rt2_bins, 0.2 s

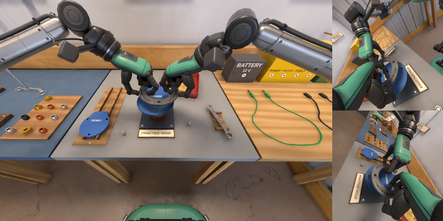R 472 -29 136, 2 5 -100, 46 89 5, 10, tips 15 29 107, 18 63 109, 6 45 63, -10 43 56, -22 42 51. L 475 74 139, 2 -5 -100, -2 100 -5, 11, tips 22 -28 107, 24 -64 109, 6 -45 63, -10 -43 56, -22 -42 51. Base. Head 0 34. Camera 183 0 372, 68 0 -73, 0 -100 0

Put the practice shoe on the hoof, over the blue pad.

0 125 134 127 128 128 128 255 128 128 128 128 128 128 128 128 128 128 128 128 128 128 128 125 134 127 128 128 128 255 128 128 128 128 128 128 128 128 128 128 128 128 128 128 128 128 128 128 128 128
